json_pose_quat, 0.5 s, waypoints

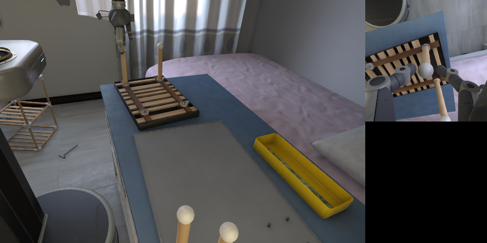R 421 456 1021, 0 0 -100, 15 99 0, 41, tips 0 -33 176, 30 124 157, 0 31 178, -30 124 157. Base. Camera 406 -676 1366, 25 78 -57, 96 -25 7
{"arm": {"position": [0.421, 0.456, 1.021], "rotation": [0.000, -0.074, -0.997, -0.001], "gripper": 0.041, "thumb": [0.000, -0.033, 0.176], "index": [0.030, 0.124, 0.157], "middle": [0.000, 0.031, 0.178], "ring": [-0.030, 0.124, 0.157]}, "base": [0.000, 0.000, 0.000]}

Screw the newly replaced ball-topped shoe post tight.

{"arm": {"position": [0.420, 0.456, 1.021], "rotation": [0.000, 0.454, -0.891, -0.001], "ring": [-0.030, 0.125, 0.158]}}
